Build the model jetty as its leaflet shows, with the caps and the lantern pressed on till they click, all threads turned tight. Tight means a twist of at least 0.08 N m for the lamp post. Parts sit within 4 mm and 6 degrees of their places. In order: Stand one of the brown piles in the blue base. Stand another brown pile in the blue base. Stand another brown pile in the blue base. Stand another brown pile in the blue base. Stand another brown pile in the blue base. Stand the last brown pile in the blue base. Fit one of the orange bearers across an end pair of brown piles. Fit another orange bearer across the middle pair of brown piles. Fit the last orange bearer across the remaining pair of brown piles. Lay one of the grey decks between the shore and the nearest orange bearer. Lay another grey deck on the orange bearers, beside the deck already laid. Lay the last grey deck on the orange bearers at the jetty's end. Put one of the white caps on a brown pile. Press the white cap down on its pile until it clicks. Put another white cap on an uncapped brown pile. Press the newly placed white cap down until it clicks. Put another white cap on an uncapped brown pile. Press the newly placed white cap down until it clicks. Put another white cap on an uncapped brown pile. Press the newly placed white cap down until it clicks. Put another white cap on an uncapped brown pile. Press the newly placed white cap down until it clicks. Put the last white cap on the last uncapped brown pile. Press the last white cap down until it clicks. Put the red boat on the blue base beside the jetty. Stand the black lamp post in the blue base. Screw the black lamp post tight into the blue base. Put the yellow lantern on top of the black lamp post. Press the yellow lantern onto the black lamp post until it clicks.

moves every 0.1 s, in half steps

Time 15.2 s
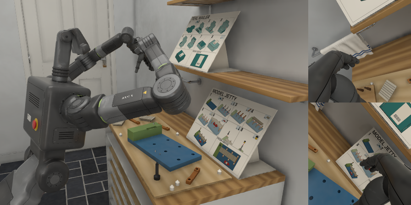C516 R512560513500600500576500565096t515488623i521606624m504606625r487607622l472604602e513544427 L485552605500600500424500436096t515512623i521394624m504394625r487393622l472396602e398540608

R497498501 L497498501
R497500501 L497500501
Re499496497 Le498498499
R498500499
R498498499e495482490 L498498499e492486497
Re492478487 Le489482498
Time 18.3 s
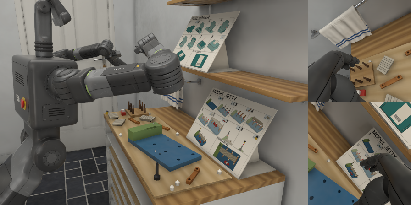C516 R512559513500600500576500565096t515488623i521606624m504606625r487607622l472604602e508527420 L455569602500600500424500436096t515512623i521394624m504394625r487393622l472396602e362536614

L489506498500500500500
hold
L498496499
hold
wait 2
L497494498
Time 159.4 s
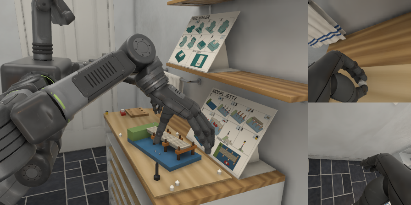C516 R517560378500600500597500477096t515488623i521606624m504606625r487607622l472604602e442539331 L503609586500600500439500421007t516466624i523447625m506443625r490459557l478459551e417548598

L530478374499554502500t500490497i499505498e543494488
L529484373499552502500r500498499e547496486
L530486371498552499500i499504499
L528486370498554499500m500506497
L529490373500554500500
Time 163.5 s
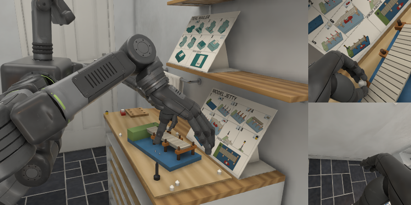C516 R517560378500600500597500477096t515488623i521606624m504606625r487607622l472604602e441539331 L516611529500600501400500490011t515469624i524445625m506441625r490457556l478459551e441551587

L499494502t500502500i500497500m500497500
L499474502t500508500i500487500m500491500r500502503l500500502
L502454501t500513500i500482500m500486500r500503504l500501503
L512458504t500512500i500483500m500487500r500502506l501502506
L523480506499500502500t500506500r500501503
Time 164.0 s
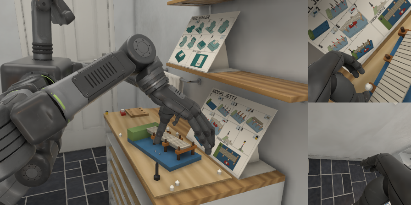C516 R517560378500600500597500477096t515488623i521606624m504606625r487607622l472604602e441539331 L518605529500600501400500490040t515481624i524427625m506427625r490460561l479460555e441549587

L532498507r500500502l500500503
L534504509r500500502l500500502e516496490
L521506506l500500502
L508510503r500500502
L499518502r500500502
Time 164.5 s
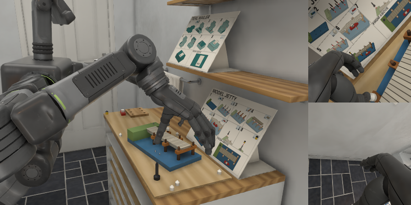C516 R517560378500600500597500477096t515488623i521606624m504606625r487607622l472604602e441539331 L523606530500600500400500490042t515482624i524425625m506425625r490460564l478460559e444548585

L499528502r500500502l500500501
L499530502r500500502
L496536502
L495536503
L496532505
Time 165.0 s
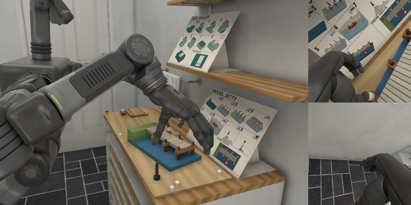C516 R516560378500600500597500476096t515488623i521606624m504606625r487607622l472604602e441539331 L524608530500600500400500491040t513480623i524425625m506425625r490460566l478460560e444550584

L498518506t503502502
L498502506500500500500
L496484505t503503502
L498470503
L497470500
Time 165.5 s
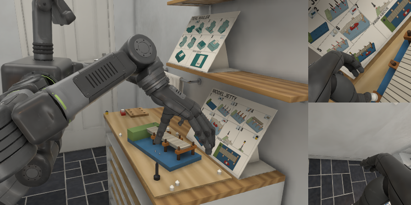C516 R517560378500600500597500477096t515488623i521606624m504606625r487607622l472604602e442539331 L524604530499600500400499491043t516483625i524425625m506425625r490460566l478460560e444549585

Lt499499500
Lt499499499
hold
hold
L496482502500502500500
L488468506500506500500e487480510
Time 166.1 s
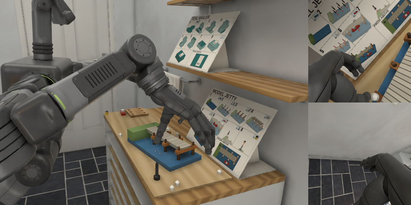C516 R517560378500600500597500477096t515488623i521606624m504606625r487607622l472604602e441539331 L523602530499600500400499491042t515482624i524425625m506425625r490460566l478460560e444548585

L454472517498528499500e447480535
L415492528500552500500e410488554
L386510538500568500500e377496564
L378514539500574500500
L375518540497574500500
